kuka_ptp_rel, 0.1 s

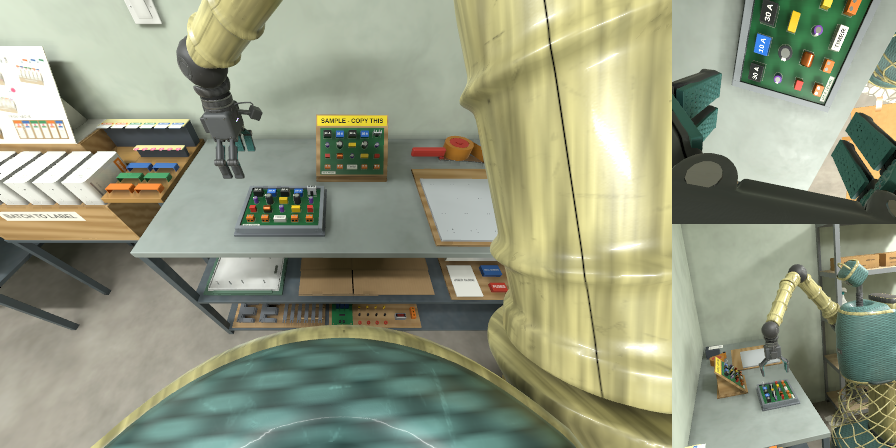R joints 142 -10 42 89 -22 -58 145, 679 210 182, 0 -1 -100, -100 7 0, 112. Torso joints 509. Base. Camera 128 -6 553, 65 -5 -76, -7 -100 0

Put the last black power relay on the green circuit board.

END
